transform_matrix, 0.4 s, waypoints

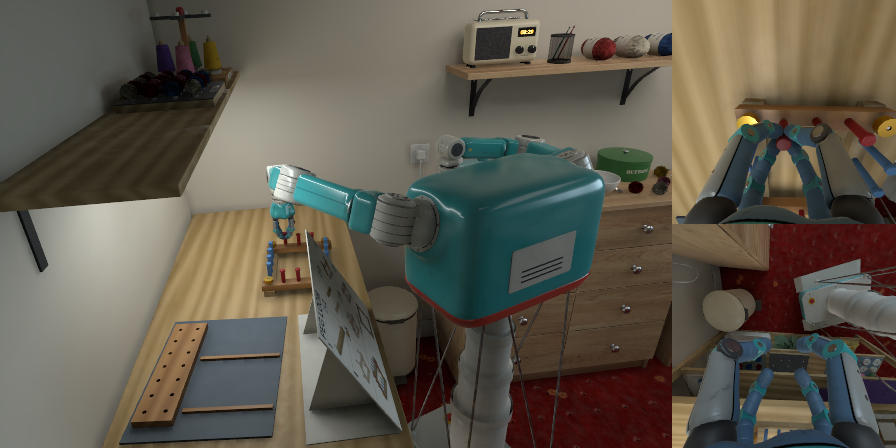R 367 -136 147, -2 1 -100, -50 87 2, 40, tips 0 -27 123, 27 0 123, 0 26 123, -26 0 123. L 620 337 77, 1 0 -100, 40 -92 1, 6, tips 0 10 122, 10 0 122, 0 -10 122, -9 0 122. Base. Camera -718 775 792, 81 -38 -44, -45 -89 -5
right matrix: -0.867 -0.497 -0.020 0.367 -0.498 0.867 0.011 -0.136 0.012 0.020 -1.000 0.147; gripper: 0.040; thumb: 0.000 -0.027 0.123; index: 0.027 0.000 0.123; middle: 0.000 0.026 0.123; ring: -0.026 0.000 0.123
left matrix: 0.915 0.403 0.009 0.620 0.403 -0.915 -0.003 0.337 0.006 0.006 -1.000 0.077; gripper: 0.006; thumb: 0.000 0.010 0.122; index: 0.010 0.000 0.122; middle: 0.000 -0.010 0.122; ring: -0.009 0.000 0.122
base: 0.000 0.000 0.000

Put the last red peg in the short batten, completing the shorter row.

right matrix: -0.867 -0.497 -0.022 0.367 -0.498 0.867 0.011 -0.136 0.013 0.020 -1.000 0.147; ring: -0.027 0.000 0.123
left matrix: 0.915 0.402 0.006 0.620 0.402 -0.915 -0.002 0.337 0.004 0.004 -1.000 0.061; gripper: 0.000; thumb: 0.000 -0.005 0.113; index: -0.010 0.000 0.109; middle: 0.000 0.012 0.107; ring: 0.012 0.000 0.107
base: 0.000 0.000 0.001
